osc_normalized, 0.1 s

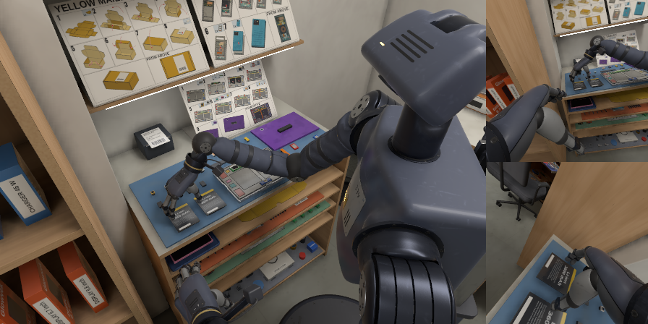R 578 -134 50, 0 1 -100, 64 77 1, 86, tips 15 -4 125, 24 97 126, 7 97 125, -10 40 66, -21 39 60. L 391 145 145, -4 -56 -83, -84 46 -27, 96, tips 15 12 123, 21 -106 124, 4 -106 125, -13 -107 122, -28 -104 102. Camera 219 468 817, 20 -73 -66, -97 -23 -4

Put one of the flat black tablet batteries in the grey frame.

[0.031, 0.050, -0.044, 0.000, 0.000, -0.014, -0.78, 0.000, 0.000, 0.000, 0.000, 0.000, 0.000, 0.000, 0.000, 0.000, 0.000, 0.000, 0.000, 0.000, 0.000, 0.000, 0.000, 0.000, 0.000, 0.000, 0.000, 0.000, -1.00, 0.000, 0.000, 0.000, 0.000, 0.000, 0.000, 0.000, 0.000, 0.000, 0.000, 0.000, 0.000, 0.000, 0.000, 0.000]
